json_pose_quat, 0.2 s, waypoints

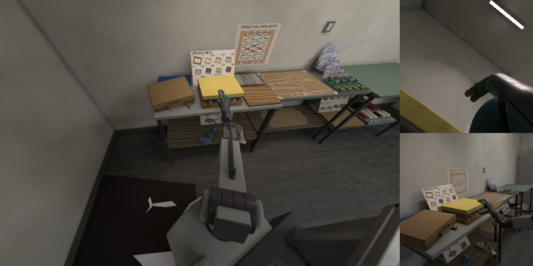R 672 -440 924, 94 -33 -2, 2 -1 100, 85, tips 15 -2 122, 23 97 121, 6 97 123, -9 31 78, -18 32 70. Base. Camera 20 129 1509, 55 -34 -76, -52 -85 0
{"arm": {"position": [0.672, -0.440, 0.924], "rotation": [0.569, 0.584, 0.413, 0.405], "gripper": 0.085, "thumb": [0.015, -0.002, 0.122], "index": [0.023, 0.097, 0.121], "middle": [0.006, 0.097, 0.123], "ring": [-0.009, 0.031, 0.078], "little": [-0.018, 0.032, 0.070]}, "base": [0.000, 0.000, 0.000]}

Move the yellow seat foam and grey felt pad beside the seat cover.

{"arm": {"position": [0.657, -0.473, 0.916], "rotation": [0.609, 0.572, 0.374, 0.403], "gripper": 0.084, "thumb": [0.015, -0.003, 0.122], "middle": [0.006, 0.098, 0.123]}}
